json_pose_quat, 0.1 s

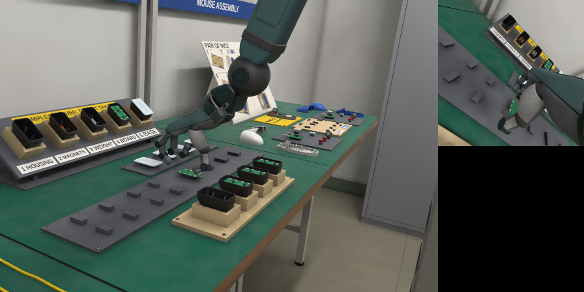R 78 -588 33, 0 -4 -100, 0 -100 4, 34, tips 15 13 110, 15 80 111, 7 44 74. Base. Camera 735 -168 310, -85 -44 -28, -48 88 8
{"arm": {"position": [0.078, -0.588, 0.033], "rotation": [0.020, 1.000, 0.001, -0.002], "gripper": 0.034, "thumb": [0.015, 0.013, 0.110], "index": [0.015, 0.080, 0.111], "middle": [0.007, 0.044, 0.074]}, "base": [0.000, 0.000, 0.000]}

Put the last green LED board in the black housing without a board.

{"arm": {"position": [0.075, -0.588, 0.034], "rotation": [0.020, 1.000, 0.000, 0.000], "index": [0.015, 0.080, 0.110]}, "base": [-0.026, 0.000, 0.000]}
